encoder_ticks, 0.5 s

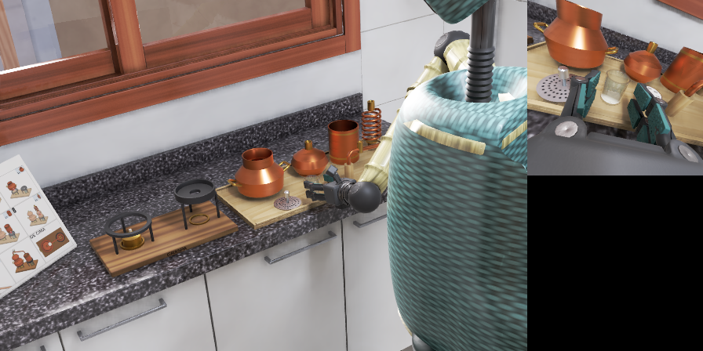R joints 97 53 39 131 -10 93 129, 671 -321 977, 91 -31 -26, -32 -95 0, 58. Torso joints 778. Base. Camera -417 1027 1896, 62 -64 -45, -74 -66 -9
3149,2647,2487,3533,1938,3106,3511,58,778,0,0,2048

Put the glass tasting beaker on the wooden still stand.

3149,2641,2494,3485,1946,3061,3515,58,778,0,0,2048
